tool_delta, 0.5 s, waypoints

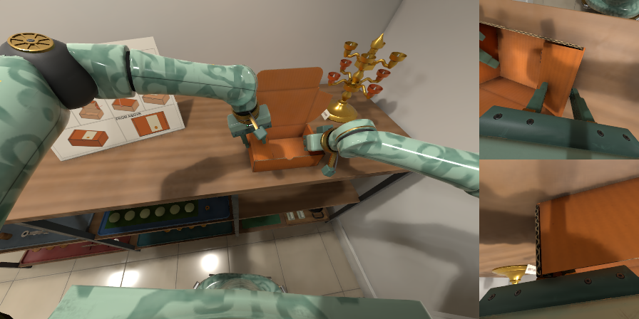R 245 420 381, -7 76 65, -99 1 -12, 9. L 50 385 352, 25 96 9, -96 26 -11, 44. Base. Head 2 54. Camera 445, 0 81 59, 100 0 0

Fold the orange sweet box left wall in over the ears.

R501500502500498500491 L500515524472448506484 B500500500 E500500
